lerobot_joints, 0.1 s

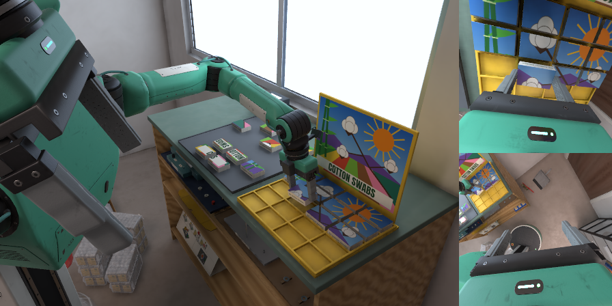R joints -1 122 45 114 -47 87 -151, 408 -298 520, 35 19 -92, 30 -95 -8, 110. L joints 82 57 -92 106 -104 76 -90, 595 311 62, 17 -1 -99, 63 -77 11, 74. Torso joints 612. Base. Camera 537 -505 673, -15 84 -51, 99 15 -5
{"right_j1.pos": -0.7, "right_j2.pos": 122.3, "right_j3.pos": 45.3, "right_j4.pos": 113.9, "right_j5.pos": -46.7, "right_j6.pos": 86.6, "right_j7.pos": -151.0, "right_grip.pos": 100, "left_j1.pos": 82.1, "left_j2.pos": 57.3, "left_j3.pos": -92.5, "left_j4.pos": 105.7, "left_j5.pos": -104.1, "left_j6.pos": 75.7, "left_j7.pos": -89.6, "left_grip.pos": 68, "t1.pos": 612.3, "forward.pos": 0.0, "left.pos": 0.0, "turn_left.pos": 0.0}

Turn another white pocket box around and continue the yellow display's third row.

{"right_j1.pos": -0.7, "right_j2.pos": 122.3, "right_j3.pos": 45.3, "right_j4.pos": 113.9, "right_j5.pos": -46.7, "right_j6.pos": 86.6, "right_j7.pos": -151.0, "right_grip.pos": 100, "left_j1.pos": 81.2, "left_j2.pos": 56.6, "left_j3.pos": -93.0, "left_j4.pos": 104.9, "left_j5.pos": -104.9, "left_j6.pos": 75.3, "left_j7.pos": -89.6, "left_grip.pos": 65, "t1.pos": 612.3, "forward.pos": 0.0, "left.pos": 0.0, "turn_left.pos": 0.0}
